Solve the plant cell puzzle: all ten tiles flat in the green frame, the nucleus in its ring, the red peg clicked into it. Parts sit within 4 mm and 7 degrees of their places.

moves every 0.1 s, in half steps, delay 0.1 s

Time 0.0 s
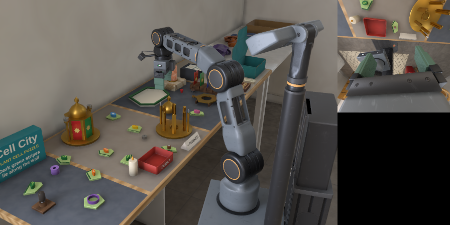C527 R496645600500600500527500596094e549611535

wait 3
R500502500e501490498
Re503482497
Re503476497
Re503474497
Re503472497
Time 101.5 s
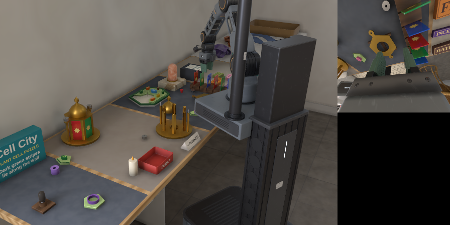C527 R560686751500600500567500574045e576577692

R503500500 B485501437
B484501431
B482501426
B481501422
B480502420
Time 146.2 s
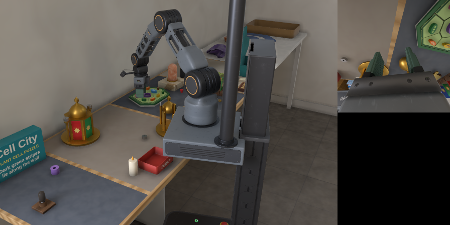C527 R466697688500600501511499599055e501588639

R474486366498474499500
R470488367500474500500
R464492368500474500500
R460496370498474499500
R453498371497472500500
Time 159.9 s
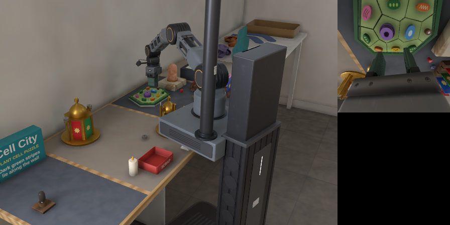C527 R483701740500600500535500594046e515609673

R619488546
R612494560
R601502572
R581516571
R561530561
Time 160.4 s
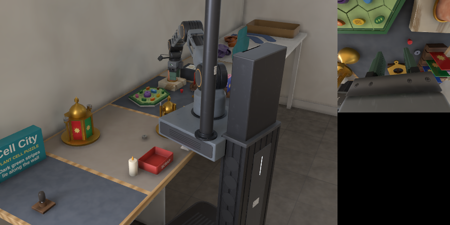C527 R514698753500600500536500593046e530611679

R532540536
R511540515
R502524504
hold
hold
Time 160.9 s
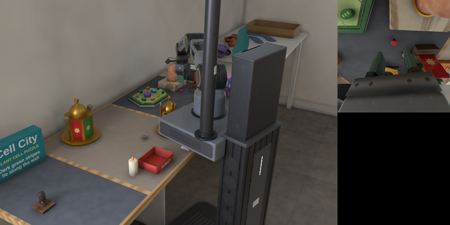C527 R523706762500600499536500593046e534625684

R497500500
hold
hold
R500526500500500500492
R500550500
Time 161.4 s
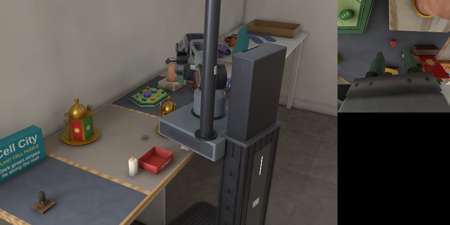C527 R523706762500600500536500593046e534625684

R500564500
R500558500
R501546498
R500528500
R500514500
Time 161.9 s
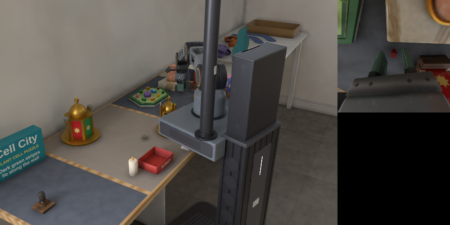C527 R523721762500600500536500593038e534636685

R500504500500498500500
hold
hold
R500500500500500500462
hold
hold
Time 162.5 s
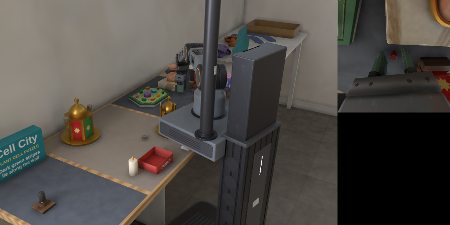C527 R523722762500600500535500594037e534638685

hold
hold
hold
hold
hold
R500476500
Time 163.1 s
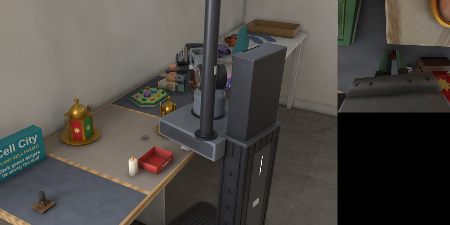C527 R523722762500600500535500594016e534638685

R500448500
R498414496
R491394486500498500500
R466400465500492500500
R442426442500486500500
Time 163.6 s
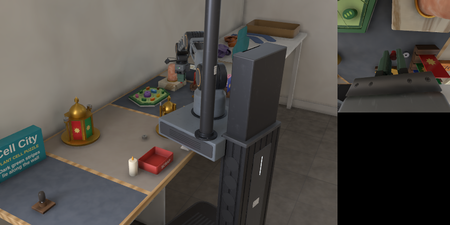C527 R521703760500600500534500594016e534623683

R420462430498482499500
R406490429497480500500
R394510439499480502500
R388516452500480500500
R383520467500478500500
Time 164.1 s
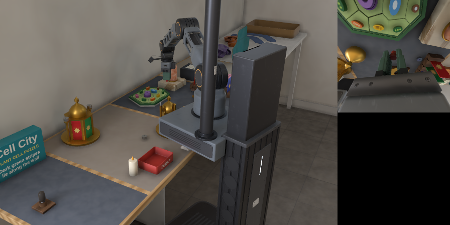C527 R497697743500600500518500598016e523605674

R384524478499478502500
R400528490499484502500
R425530498500488500500
R459534501
R486536501502498501500
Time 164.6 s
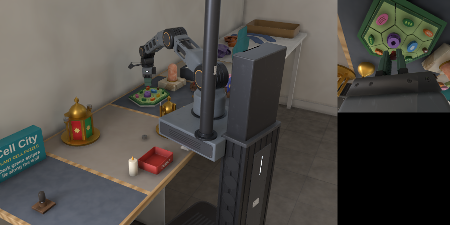C527 R472704739501600499502501600016e509616673

R499524502
R502508501
hold
hold
R503508500
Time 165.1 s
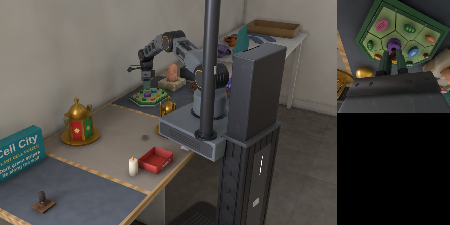C527 R471708740500600500502500600016e508620674

R503516500
R503518500
R500512500
R500510500
R500510500
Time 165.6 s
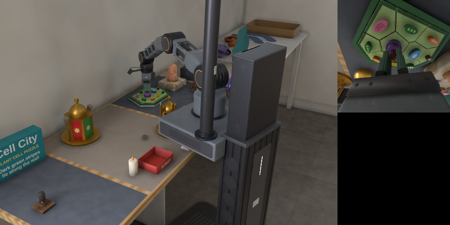C527 R471711740500600500502500600016e508622674

hold
hold
hold
R500508500
R500518500
R500520500
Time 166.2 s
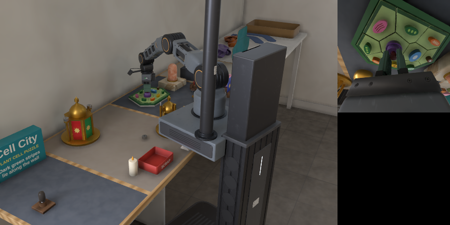C527 R471713740500600500502500600016e508623674

R500520500
R500526500
R500530500
hold
hold
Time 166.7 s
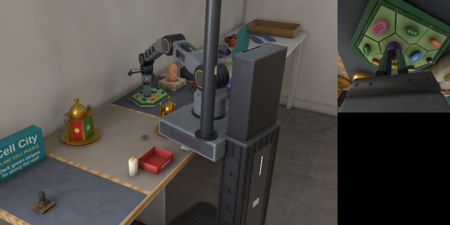C527 R471714740500600501502499600016e508625675

R501520498
R501510498
R501502498
R501496498
R501492498
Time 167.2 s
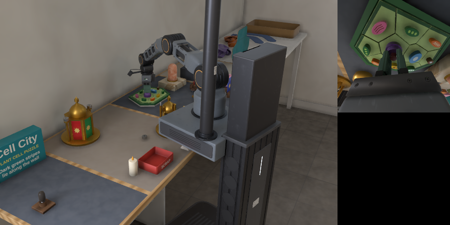C527 R471714740500600500502500600016e508624674

R500490500
hold
hold
hold
R500506500
R498512499
